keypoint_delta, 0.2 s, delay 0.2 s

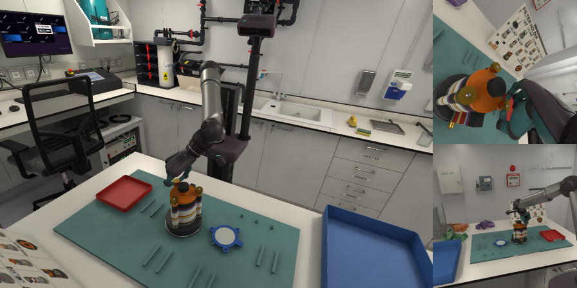R -119 496 607, -23 94 25, -74 0 -68, 10, tips 18 30 107, 18 65 109, 7 45 63, -10 42 56, -22 42 51. Base. Camera 661, 3 47 88, 100 -6 0

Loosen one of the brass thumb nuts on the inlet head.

R507501510469500475494499479t501524485i505472480m500500500r499502499l500500500 B500500500
